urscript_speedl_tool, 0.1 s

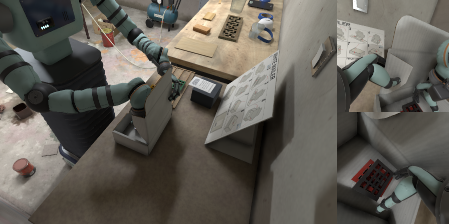R -73 630 450, -42 90 13, 73 42 -53, 81, tips 13 -11 103, 19 93 102, 3 88 106. L 24 515 533, -28 50 -82, -90 15 40, 14, tips 12 -27 103, 17 -53 105, 4 -53 104. Base. Camera 665, 4 75 66, 100 -6 0

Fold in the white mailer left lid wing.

speedl(in_tool([0.000, 0.000, 0.000, 0.00, 0.00, 0.00]), a=5) # right
rq_move(0) # right
set_thumb([0.000, 0.000, 0.000]) # right
set_index([0.000, 0.000, 0.000]) # right
set_middle([0.000, 0.012, -0.010]) # right
speedl(in_tool([-0.002, -0.006, 0.000, 0.00, 0.00, 0.00]), a=5) # left
rq_move(255) # left
set_thumb([0.000, 0.000, 0.000]) # left
set_index([0.000, 0.000, 0.000]) # left
set_middle([0.000, 0.000, 0.000]) # left
set_base([0.000, 0.000, 0.00])
